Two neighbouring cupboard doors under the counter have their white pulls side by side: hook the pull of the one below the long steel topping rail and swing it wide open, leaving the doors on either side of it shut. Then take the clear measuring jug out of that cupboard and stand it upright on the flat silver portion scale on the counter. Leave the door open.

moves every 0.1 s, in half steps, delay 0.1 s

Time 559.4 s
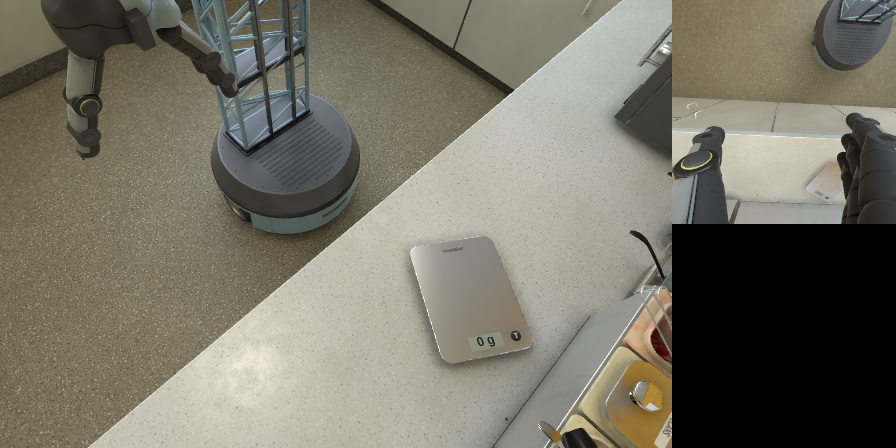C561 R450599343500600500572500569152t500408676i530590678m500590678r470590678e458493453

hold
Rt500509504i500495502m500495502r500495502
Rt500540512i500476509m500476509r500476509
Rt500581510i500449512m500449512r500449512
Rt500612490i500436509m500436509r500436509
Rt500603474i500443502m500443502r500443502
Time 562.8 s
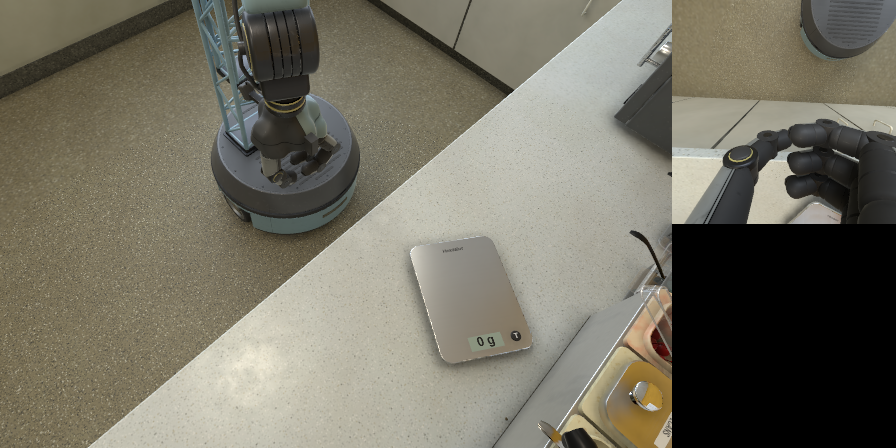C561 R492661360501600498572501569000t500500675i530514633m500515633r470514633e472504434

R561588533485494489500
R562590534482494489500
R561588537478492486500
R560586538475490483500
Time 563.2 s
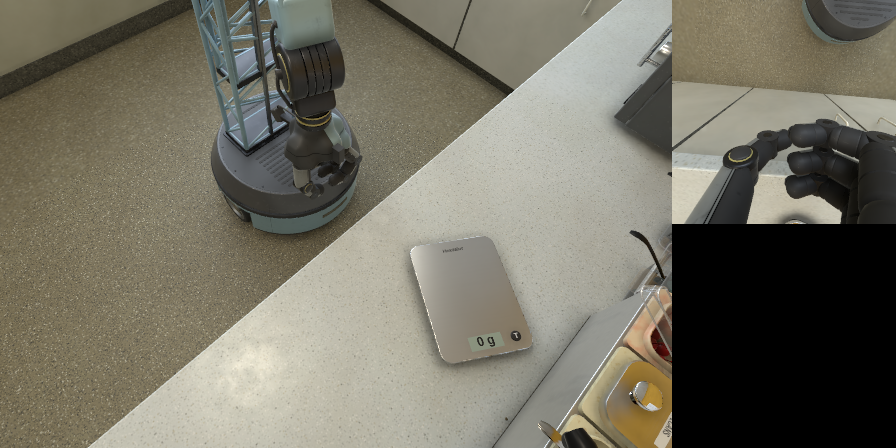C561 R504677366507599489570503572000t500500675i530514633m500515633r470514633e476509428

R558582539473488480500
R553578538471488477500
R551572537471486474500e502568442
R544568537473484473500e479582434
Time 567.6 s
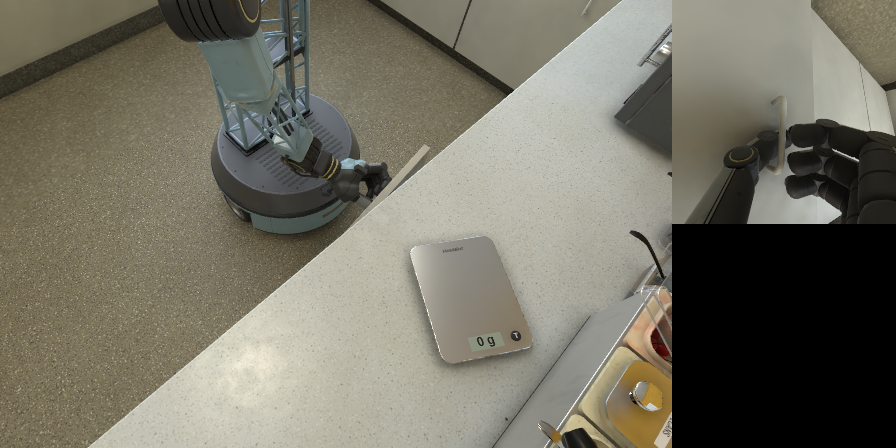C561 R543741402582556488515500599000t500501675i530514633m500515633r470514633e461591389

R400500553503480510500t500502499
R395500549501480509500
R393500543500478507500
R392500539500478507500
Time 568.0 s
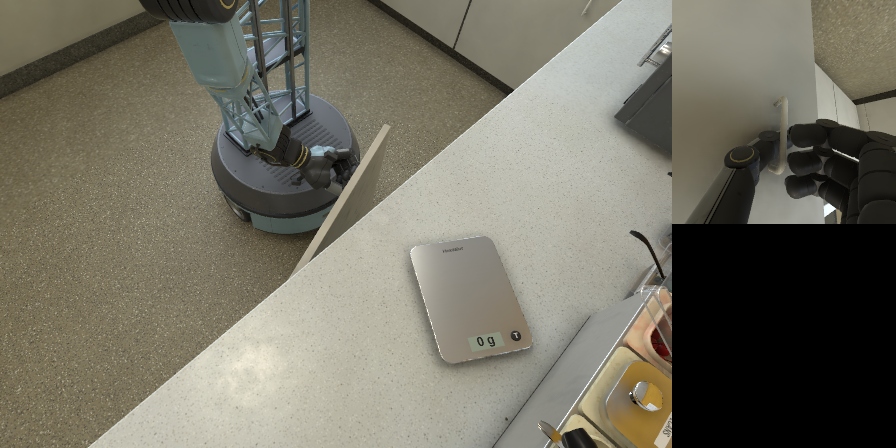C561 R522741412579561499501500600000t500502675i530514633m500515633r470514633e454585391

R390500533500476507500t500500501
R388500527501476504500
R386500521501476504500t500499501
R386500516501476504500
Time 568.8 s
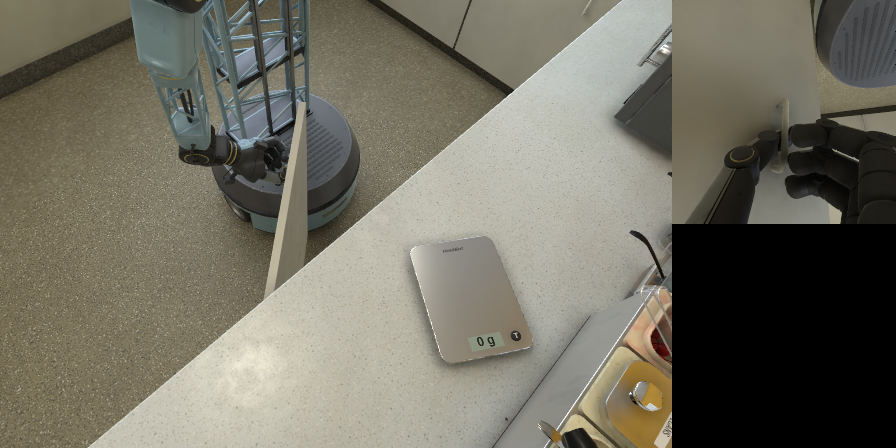C561 R478741421572566522470500595000t500500676i530514633m500515633r470514633e449581393

R386502486500472503500
R387502483501472502500
R389500477500474500500
R390500471500474500500e480524502
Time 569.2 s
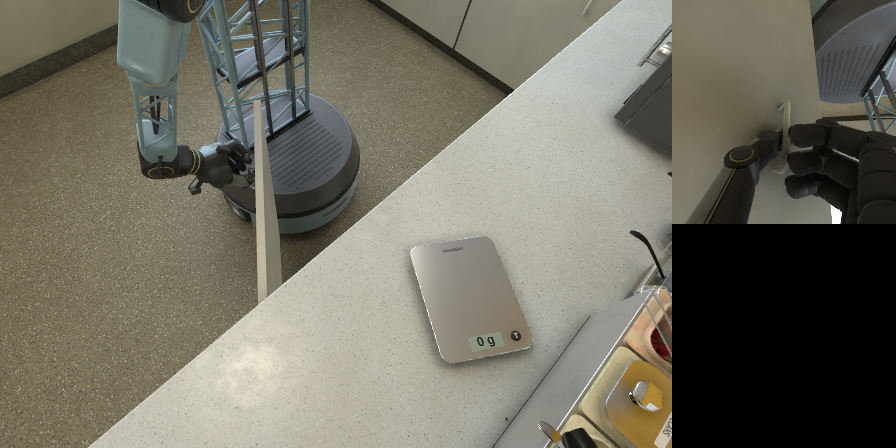C561 R451741418565566537450500587000t500500676i530514633m500515633r470514633e447586393

R391500466500474500500
R392502460500474500500
R395502455498474501500
R398502451500474503500
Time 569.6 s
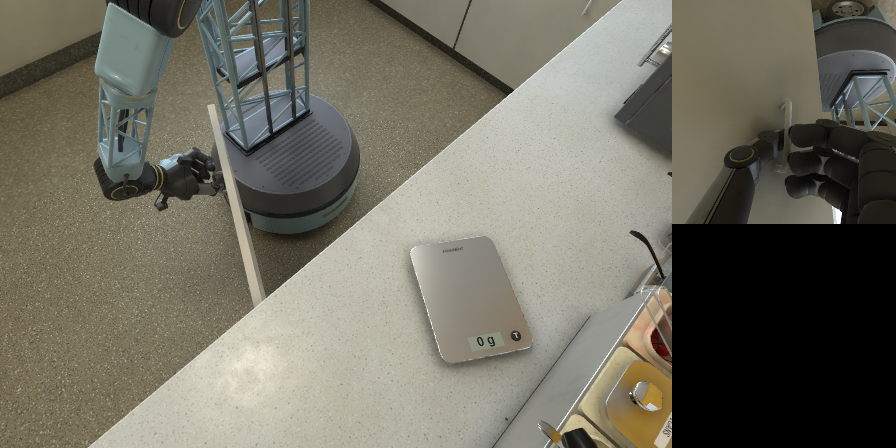C561 R431741411558566547437500578000t500500676i530514633m500515633r470514633e443591393

R400500447500476503500
R404500443500476500500
R414500443500478500500
R426500445498480501500e500566500
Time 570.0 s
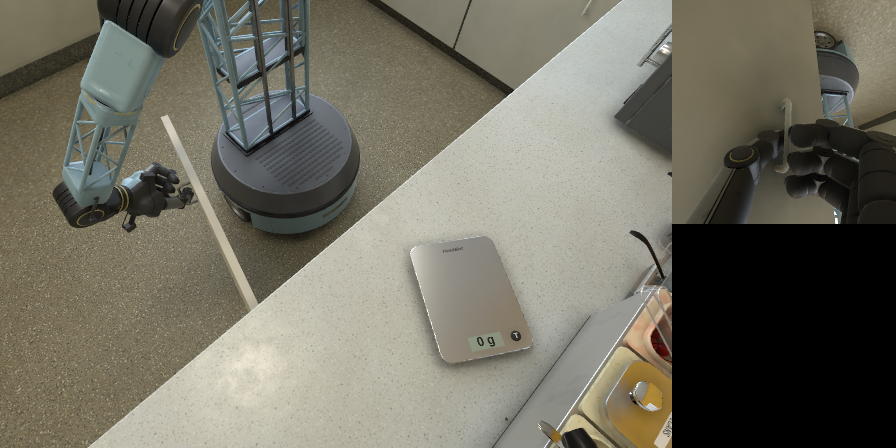C561 R408741399548567558423500564000t500500676i530514633m500515633r470514633e438603395

R443502455498484501500e513564498
R459502463498488501500e512554499
R472502476e500534503
R484500485500496500500
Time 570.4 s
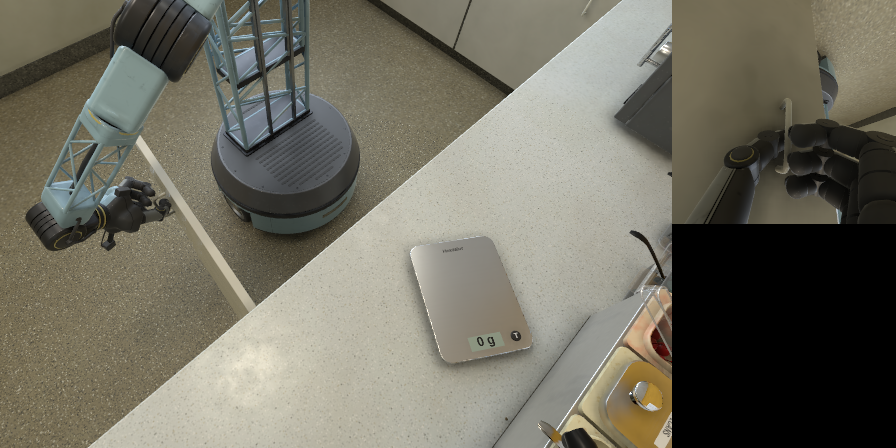C561 R398741391542567561418500557000t500500676i530514633m500515633r470514633e439614395

R494500492
hold
hold
hold
R507500493
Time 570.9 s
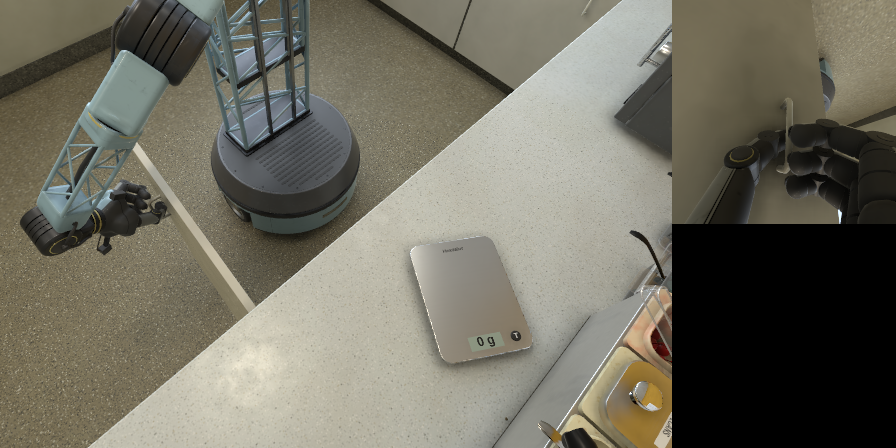C561 R397741390541567562417500556000t500500676i530514633m500515633r470514633e439615395

R514500485
R520500476
R520500470
R513496463
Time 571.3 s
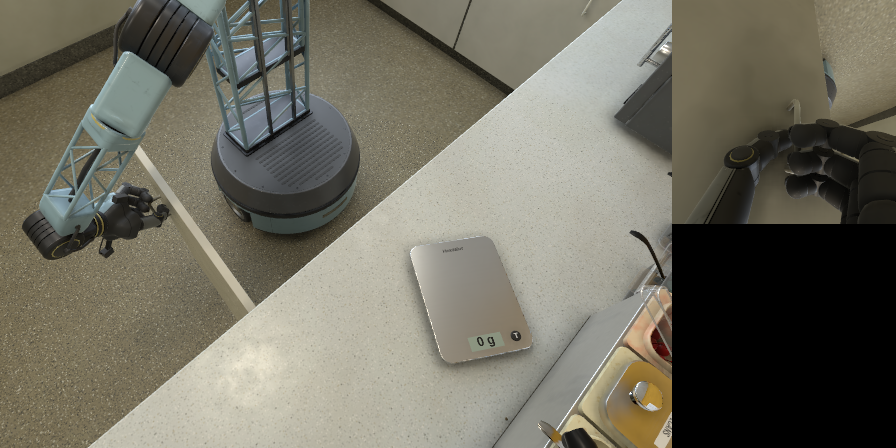C561 R400741386541567562417499556000t500500676i530514633m500515633r470514633e440616395

R500490456
R475476452
R455462449
R445442448500502500500
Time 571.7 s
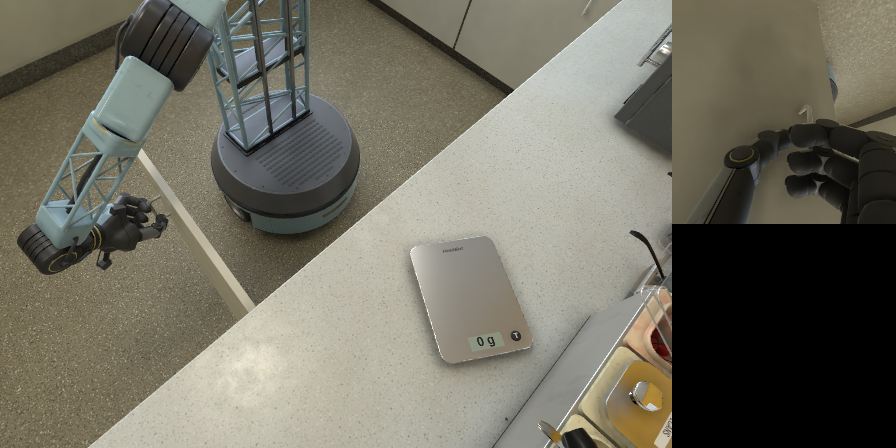C561 R398737377541567562417499556000t500500676i530514633m500515633r470514632e435621397

R448426449502506503500
R465410459509516509500
R488408469513524515500
R506410481517528517500
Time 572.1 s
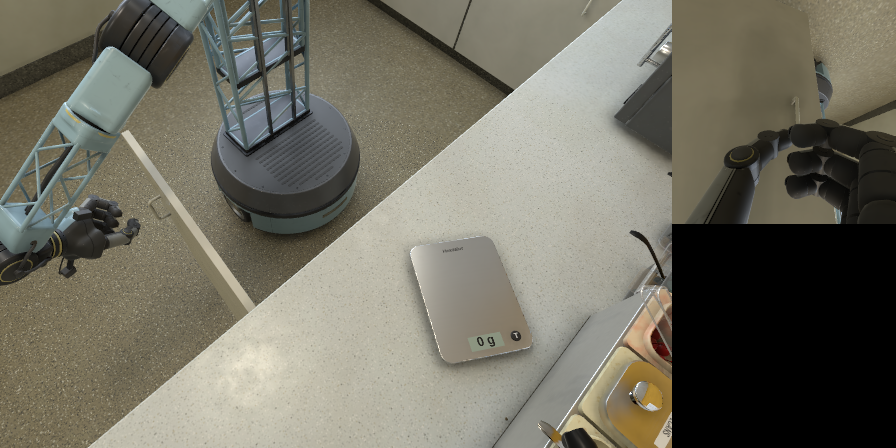C561 R389722367542566561421493562000t500500676i530514633m500515633r470514632e428618400

R519416489519528519500
R525422497519528519500
R529424496519530519500
R532426499520530518500
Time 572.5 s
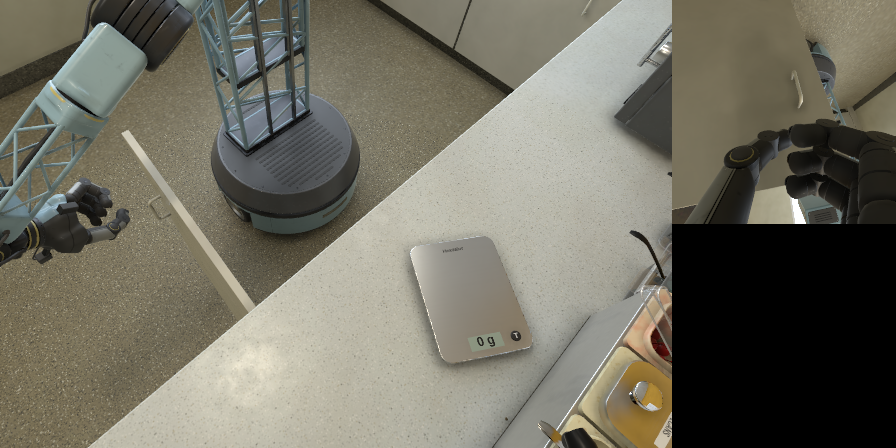C561 R393705365546565560438475574000t500500676i530514633m500515633r470514632e435604396

R533428501520530518500e535436490
R536430501517530517500e535434490
R538432502517530517500e539436492
R538436505519530516500
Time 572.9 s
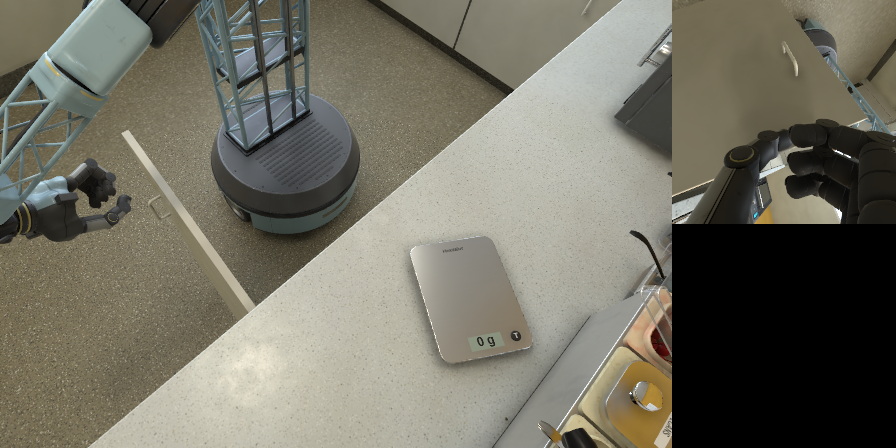C561 R400690365550564558460458581000t500500676i530514633m500515633r470514632e443590393

R541440505519528516500
R542444507519530516500
R544444505519530516500
R543450508518530514500
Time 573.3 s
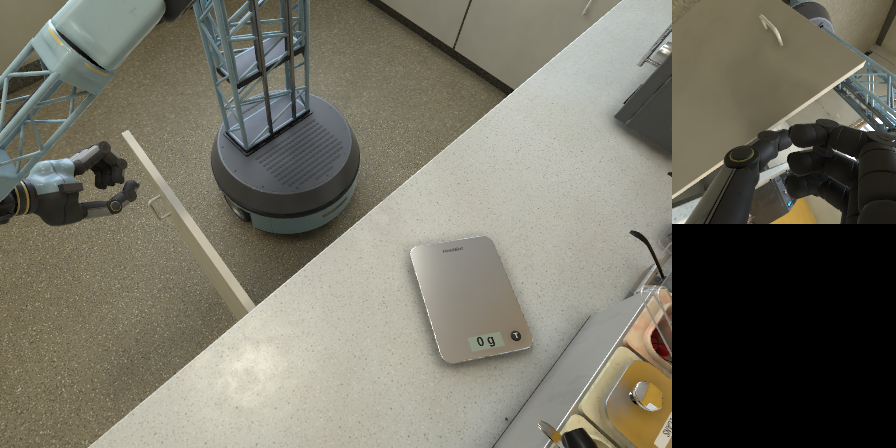C561 R409678366555563555484444581000t500500676i530514633m500515633r470514632e452579392

R543452508518530514500
R544460510519530513500e529452506
R544464510519530513500e520446510
R539470509517526510500e517454510
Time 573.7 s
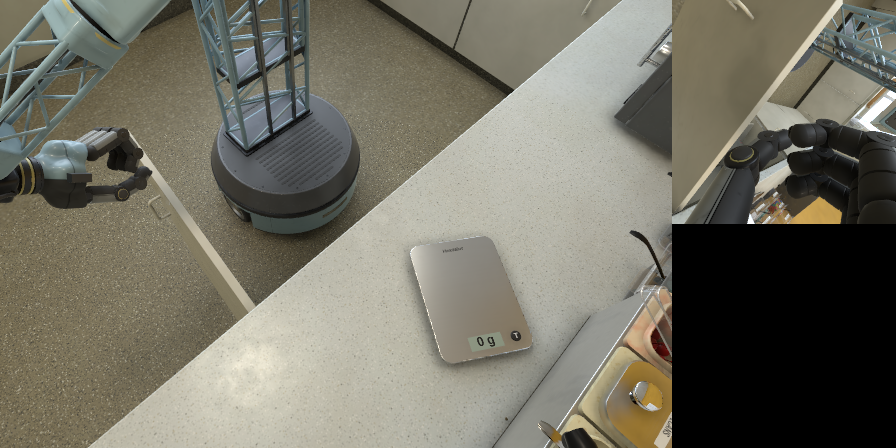C561 R418669367560563550508433574000t500500676i530514633m500515633r470514632e459569394

R535476507514522509500e514460509
R528486504513518508500e507468510
R521488505509512506500e501472509
R512492503504506502500e499482506
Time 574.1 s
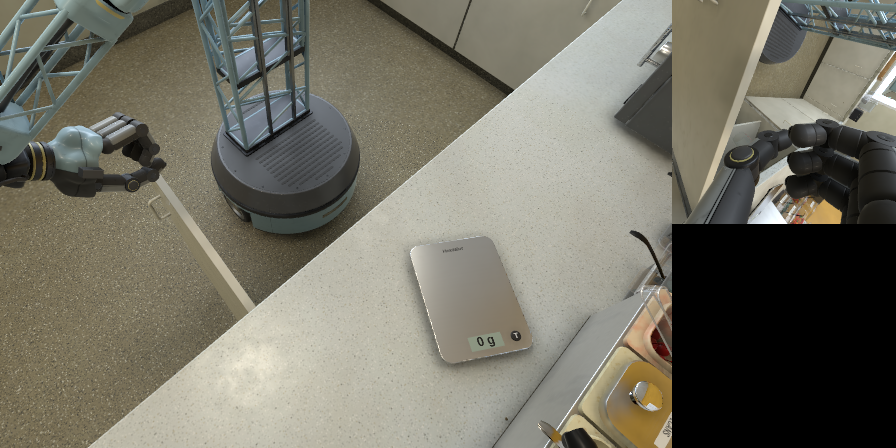C561 R424664369563562547523427565000t500500676i530514633m500515633r470514632e462561395

hold
hold
hold
Rt500495502i500501504m500500504r500501504
